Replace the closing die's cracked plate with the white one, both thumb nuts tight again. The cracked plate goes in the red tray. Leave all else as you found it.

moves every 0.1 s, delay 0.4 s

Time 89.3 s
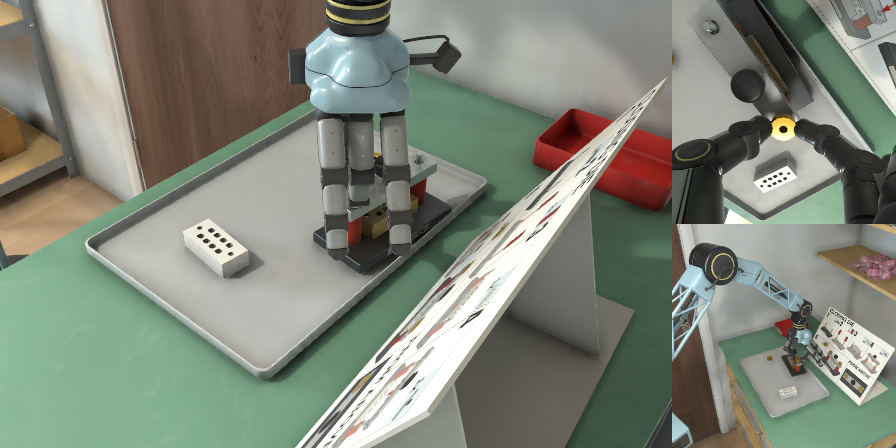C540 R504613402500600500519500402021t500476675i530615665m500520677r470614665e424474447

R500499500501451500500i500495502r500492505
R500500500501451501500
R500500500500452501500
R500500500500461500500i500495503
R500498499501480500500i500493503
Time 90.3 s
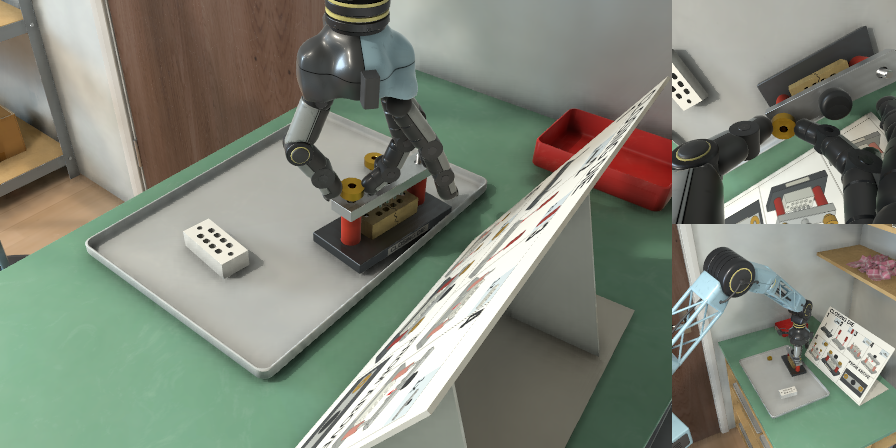C540 R504612402500600500598500519021t500476675i530597676m500520677r470598675e415474428

hold
hold
R499490500
R496479502500498500500
R486472509500490500500
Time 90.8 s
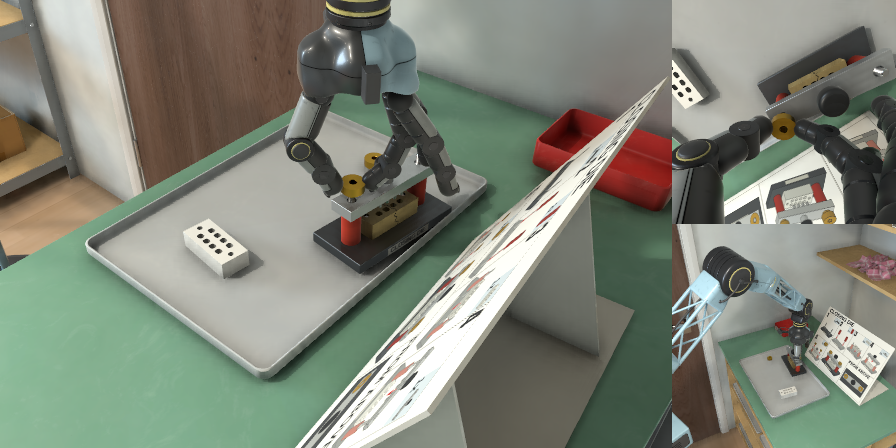C540 R504611402500600500598500519021t500476675i530594676m500520677r470598675e414474428

R475475517500482500500
R465494523500475500500
R461514526500472500500
R466530523501475501500
R474536518501481501500
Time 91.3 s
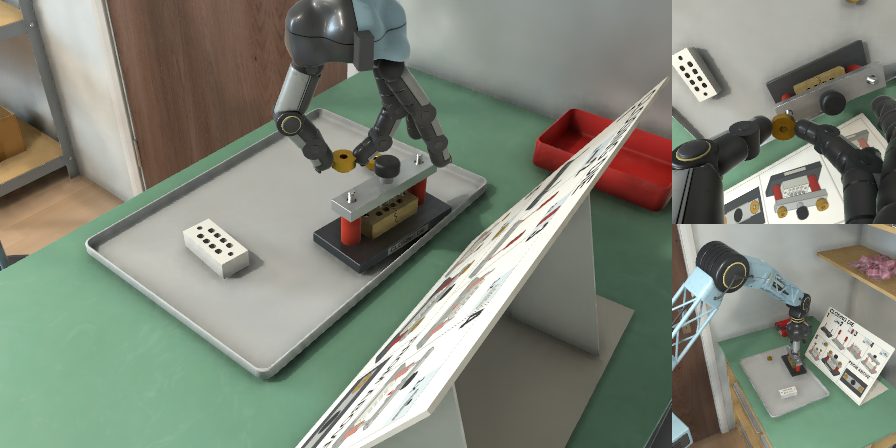C540 R500603405500600500596500529021t500476675i530594676m500520677r470598675e410469430

R483538511500488501500
R490537507500493500500
R495535504500496500500
R496533501
R498525500
